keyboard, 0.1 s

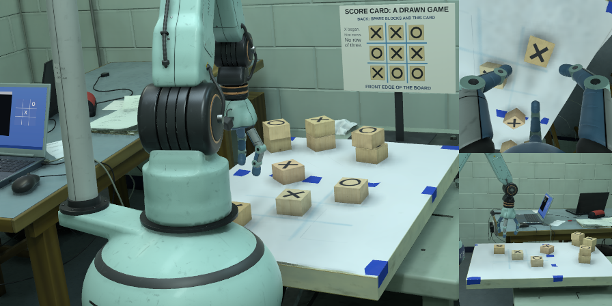R -37 540 1561, -6 100 -5, -76 -1 65, 87, tips 0 -51 147, 45 25 147, -45 26 147. Base. Camera 657, -3 31 95, 100 10 0

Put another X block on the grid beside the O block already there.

> d9 r3 w18 i1 e4 j1
